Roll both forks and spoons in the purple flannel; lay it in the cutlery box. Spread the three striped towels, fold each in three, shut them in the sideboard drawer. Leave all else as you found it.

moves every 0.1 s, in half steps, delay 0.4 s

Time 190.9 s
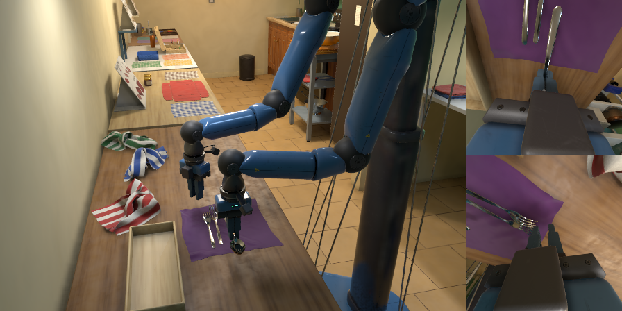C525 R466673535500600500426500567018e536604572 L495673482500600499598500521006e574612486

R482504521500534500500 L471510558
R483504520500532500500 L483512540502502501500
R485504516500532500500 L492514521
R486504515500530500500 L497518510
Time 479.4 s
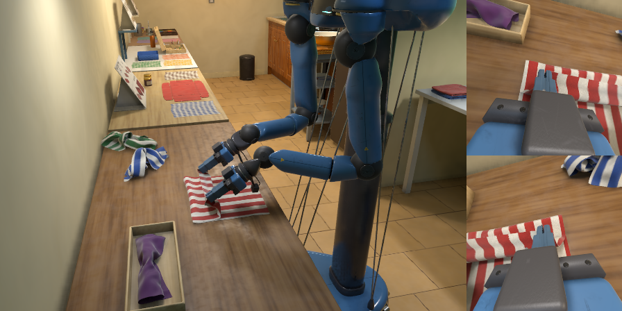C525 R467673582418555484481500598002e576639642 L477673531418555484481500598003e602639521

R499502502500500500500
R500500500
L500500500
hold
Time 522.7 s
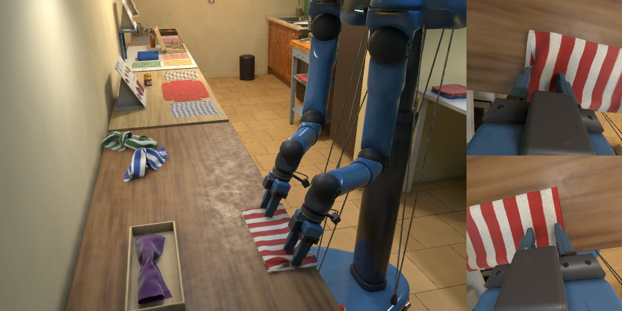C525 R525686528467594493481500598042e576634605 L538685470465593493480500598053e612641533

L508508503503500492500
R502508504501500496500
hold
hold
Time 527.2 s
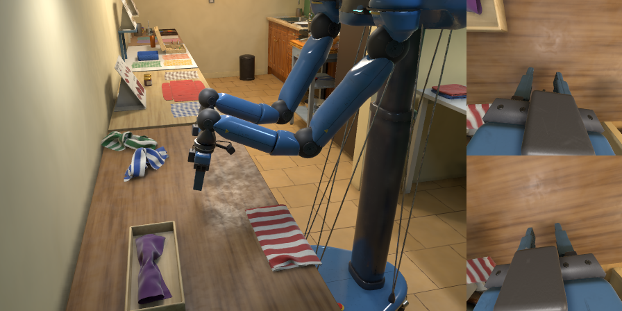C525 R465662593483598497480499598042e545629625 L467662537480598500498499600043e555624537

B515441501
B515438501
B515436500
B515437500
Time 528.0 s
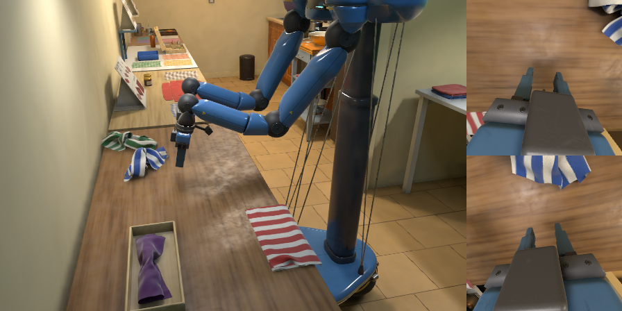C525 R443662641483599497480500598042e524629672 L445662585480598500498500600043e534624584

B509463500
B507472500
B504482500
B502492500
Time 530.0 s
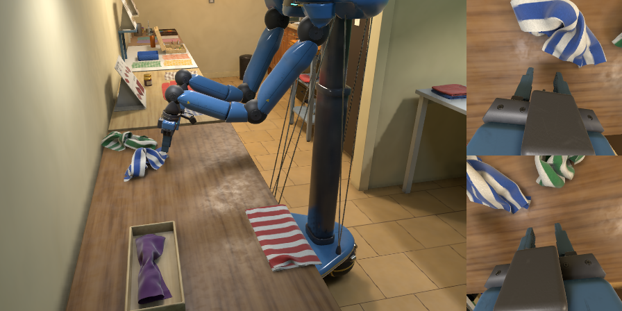C525 R431661671474596494479501598049e514631703 L428664616475597502505499600043e521625614

R521484508492496537500 L470538513502518514500
R523484510490498537500 L470542513501512508500
R524482511490498537500 L474544511
R523480510491496536500 L482542507
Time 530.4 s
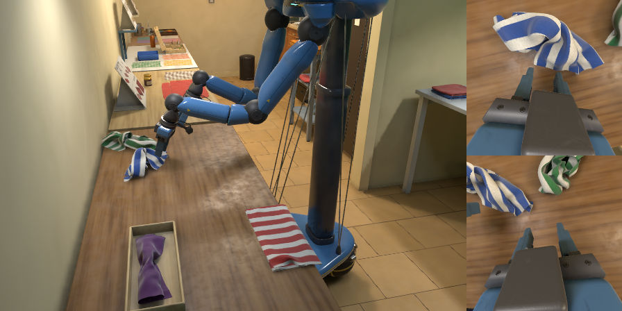C525 R436658673450586487477501597050e530638709 L421671619464593509523499597043e521625613

R524480508491496536500 L489534504
R526482509491498536500 L496526502499500502497
R523484510492498534500 L497516500499500502496
R520486507493498530500 L500510500502500501509
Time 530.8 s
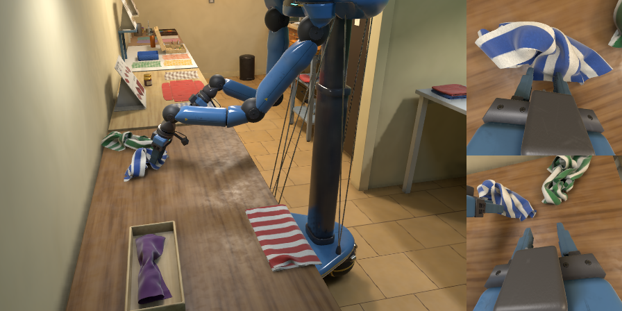C525 R442653675426564480474501597050e553641720 L414681622460591513531500595043e517622613

R515490504494498521500 L500506500
R509494502496498512500
hold
R500500500
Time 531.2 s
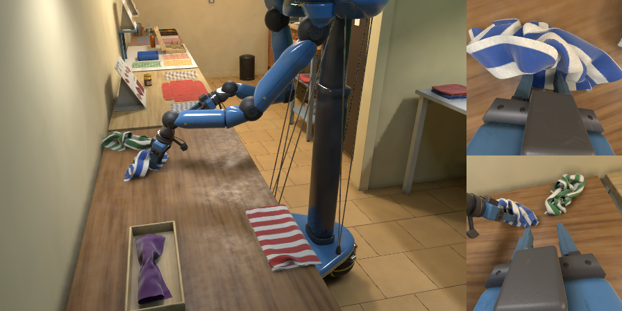C525 R447650677413543475473500596050e568639727 L414686622460590513531500595039e517622613

hold
hold
hold
hold
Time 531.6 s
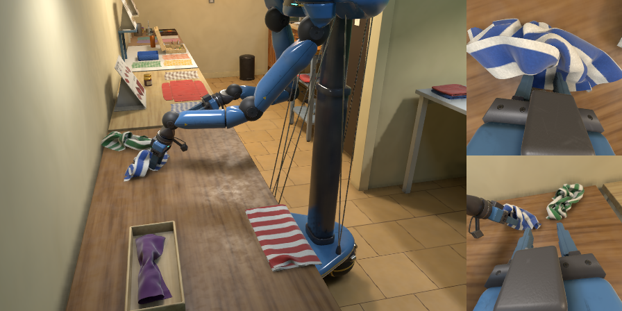C525 R448649677411538474472500596050e570638729 L414686622459590513531500595042e517622613

hold
hold
R497500500
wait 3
L500504500498500499496
hold
hold
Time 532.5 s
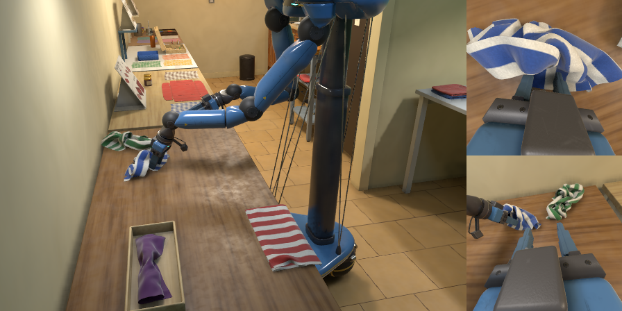C525 R448649677411538474472500596050e570638728 L414686622459590513531500595042e517622613

hold
L501504498500500500496
hold
L501504498500500500496
hold
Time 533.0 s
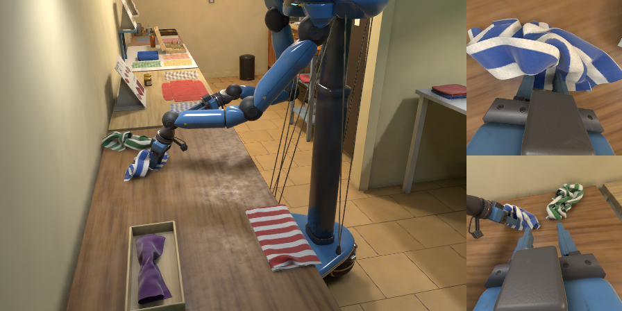C525 R448649677411538474472500596050e570638728 L414686622460591513531500595038e516622614

L502504501500500500496
hold
L501504498500500497496
hold
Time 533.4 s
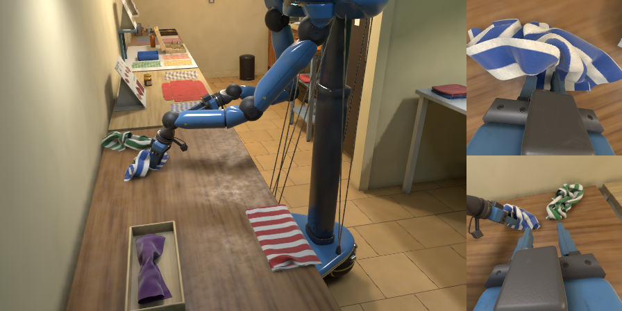C525 R448649677411538474472500596050e570638728 L413686622459590513531500595031e517622613

L500504500500500500496
hold
L503504500500500500496
hold
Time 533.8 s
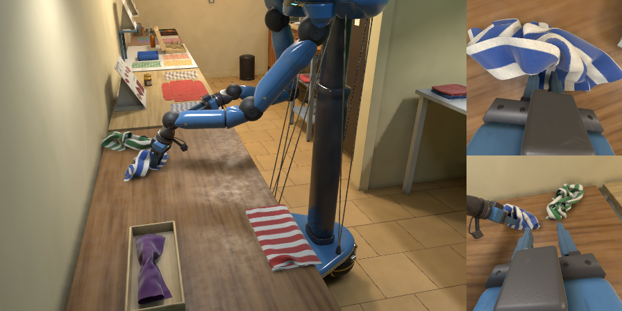C525 R448649677411538474472500596050e570638728 L414686622460591513531500595023e516622613

L502504501500500500496
hold
L502504501500500497497
hold
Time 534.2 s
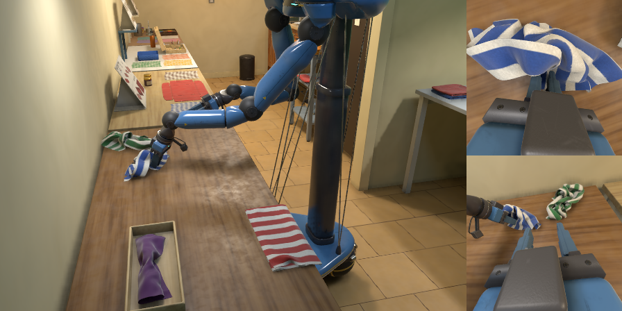C525 R448649677411538474472500596050e570638728 L414686622459590513531500595016e517622613

L500504500500500500497
hold
L503504500500500500497
hold
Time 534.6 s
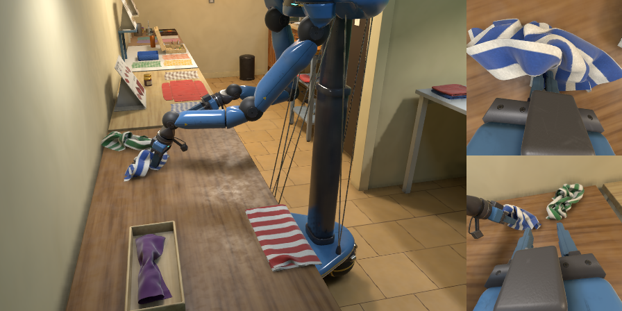C525 R448649677411538474472500596050e570638728 L414686622459590513530500595009e517622613

hold
hold
hold
hold
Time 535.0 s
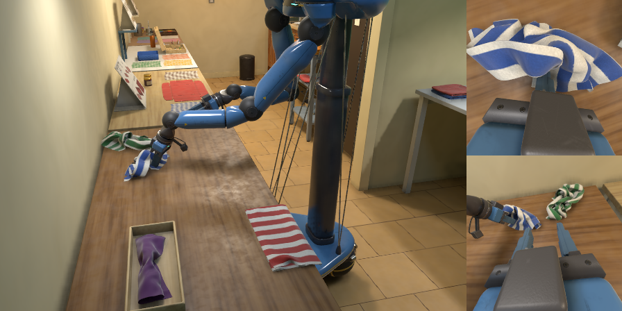C525 R448649677411538474472500596050e570638728 L413686622459590513530500595000e517622613

L506504499
L511504498
L519504494
R500500500 L527504490
L533504490
L533504490
L533504490
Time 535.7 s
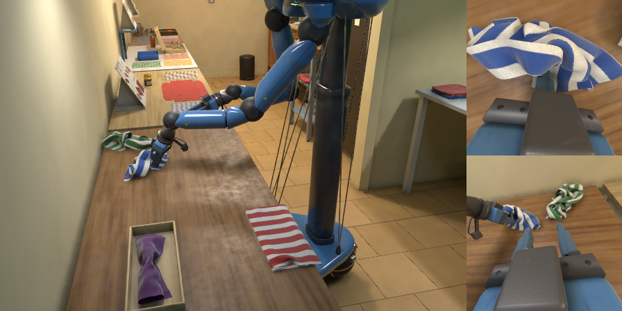C525 R448649677411538474472500596050e570638728 L415686622459590513530500595000e519624613

L533504490
L533504490
R500500500 L530504490
L523504492
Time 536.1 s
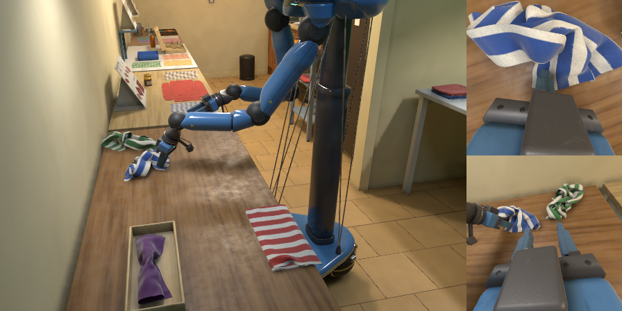C525 R448649677411538474472500596050e570638728 L421686620459590513530500595000e526628612

L516504495
hold
hold
hold
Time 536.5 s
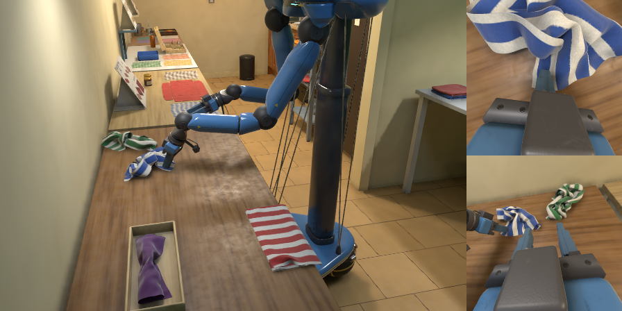C525 R448649677411538474472500596050e570638728 L427686618459590513531500595000e531631612

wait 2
L503500500500498497500
L503496500500496497500
L502490501500494497500
L502486504500492497500
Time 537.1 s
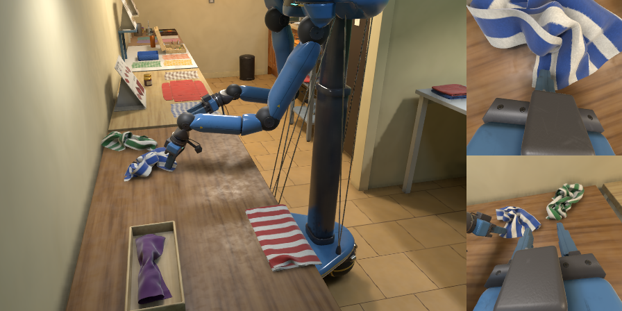C525 R448649677411538474472500596050e570638728 L429686617459590513531500595000e533632612

L502484504500492500500
L502488501500496500500
hold
hold
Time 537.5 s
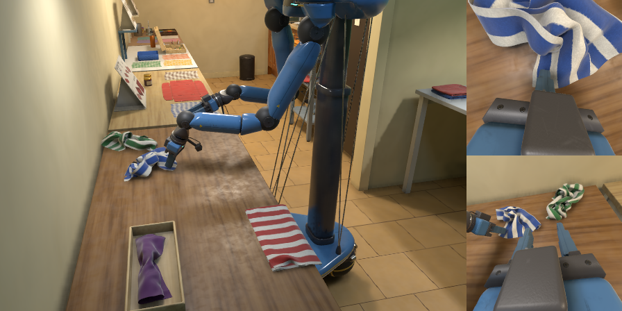C525 R448649677411538474472500596050e570638728 L429684617460591511527500596000e532632612

L500500500500498500500
hold
hold
hold
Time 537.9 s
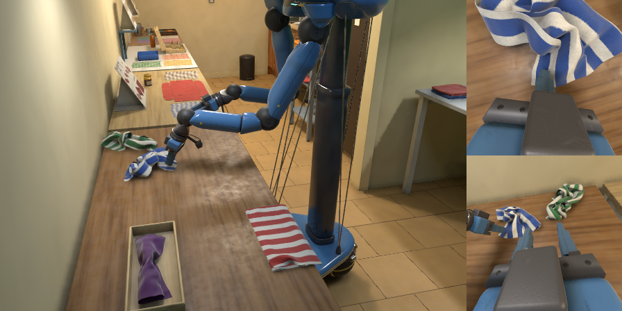C525 R448649677411538474472500596050e570638728 L429682618460591510524500597000e533632612

hold
L500500503500498497540
L501500506500496497540
L500500507498492496540
L500502507499490494540
L499504504500492497538
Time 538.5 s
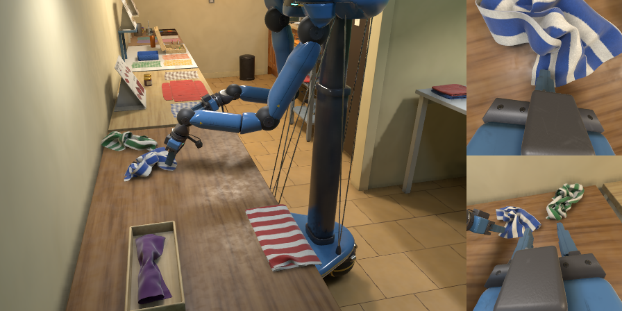C525 R448649677411538474472500596050e570638728 L429682618460591510523500597000e532631613

L500508503
L500512500
L498514499
L498510499
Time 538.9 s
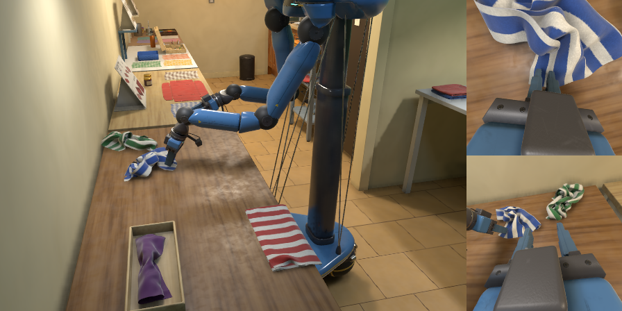C525 R448649677411538474472500596050e570638728 L429683619463593507518500598021e531631614

L500508500
hold
hold
L500504500500500500496
